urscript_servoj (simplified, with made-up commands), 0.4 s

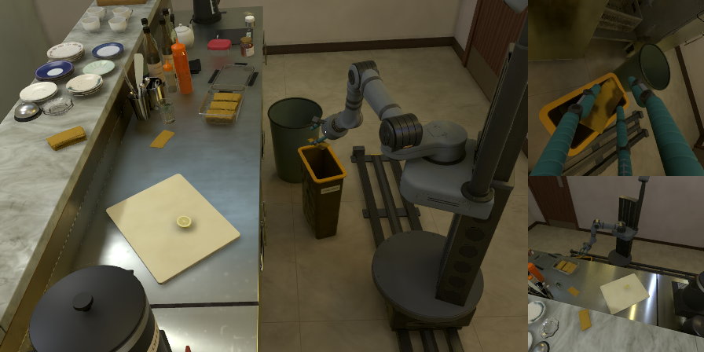R joints -36 89 73 98 147 43 -97, 574 -311 575, 58 -40 -71, 59 -39 71, 63. Torso joints 582. Base. Camera 95 1291 1807, 32 -68 -66, -92 -38 -5
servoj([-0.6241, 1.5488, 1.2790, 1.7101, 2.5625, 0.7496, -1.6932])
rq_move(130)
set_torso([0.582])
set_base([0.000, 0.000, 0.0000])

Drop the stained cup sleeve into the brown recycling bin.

servoj([-0.5114, 1.4670, 1.4985, 1.5047, 2.6222, 0.7605, -1.7134])
rq_move(139)
